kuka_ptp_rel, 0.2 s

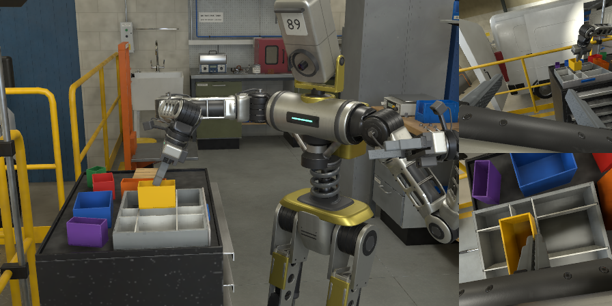R joints 90 40 -81 106 -113 104 100, 492 -200 128, 33 -26 -91, -63 -78 0, 2. L joints -7 37 70 128 118 -85 130, 300 361 286, 75 -66 -7, -63 -66 -41, 110. Torso joints 481. Base. Camera 1313 911 586, -68 -68 -27, -71 70 0

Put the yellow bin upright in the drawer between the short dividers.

R: PTP_REL {A1 0.66, A2 0.23, A3 -2.84, A4 0.13, A5 0.04, A6 -2.28, A7 0.94}
R: GRIP(0.4)
L: PTP_REL {A1 0.21, A2 0.76, A3 0.03, A4 -0.09, A5 0.13, A6 0.25, A7 0.64}
SET_torso({t1 -3.9})
